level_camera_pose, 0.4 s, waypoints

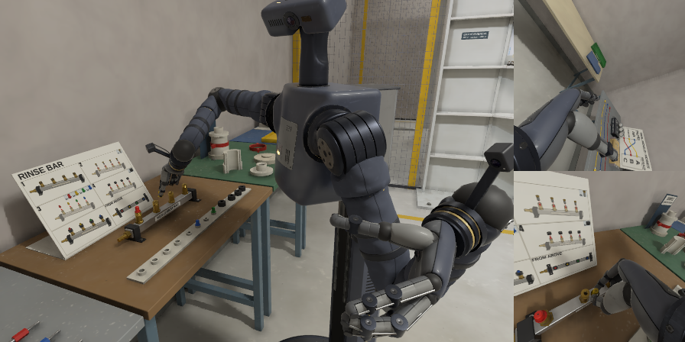R -363 453 1103, -38 92 -11, -28 0 96, 2, tips 15 33 124, 16 56 126, 7 45 63, -10 43 56, -22 42 51. L 92 212 303, -100 -5 5, 7 -33 94, 96, tips 15 12 123, 21 -106 124, 4 -106 125, -13 -107 122, -28 -104 102. Base. Camera 575, -1 33 94, 100 3 0
R409613526462592489472500596002t500500500i500500500m500500500r500500500l500500500 L523553326400495505507467594096t500500500i500500500m500500500r500500500l500500500 B500500500

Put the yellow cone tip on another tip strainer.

R408614526462592488472500596000t501512496i502488496
